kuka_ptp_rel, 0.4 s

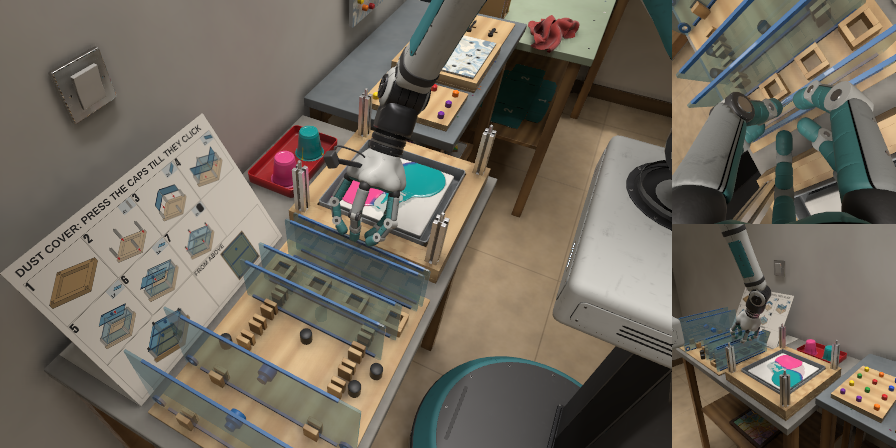R joints 7 37 122 58 42 33, 486 94 125, 0 57 -82, -2 -82 -57, 25, tips 0 -16 147, 26 -8 146, 13 18 146, -13 19 146, -27 -9 147. Torso joints 781. Base. Camera 239 626 777, 33 -59 -73, -87 -49 0

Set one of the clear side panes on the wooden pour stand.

PTP_REL {A1 0.05, A2 1.46, A3 -0.35, A4 1.04, A5 -0.57, A6 -1.45}
